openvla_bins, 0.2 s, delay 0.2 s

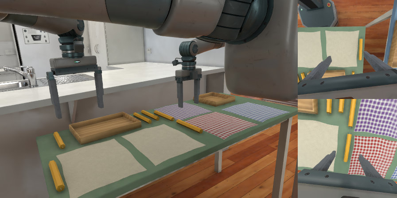R 196 19 999, 5 97 25, 85 -17 50, 92. L -220 32 658, 5 97 25, -77 20 -61, 128. Base. Camera 413, -5 -97 -25

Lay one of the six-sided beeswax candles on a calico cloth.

129 154 135 128 128 129 83 128 128 128 128 128 128 255 128 128 128
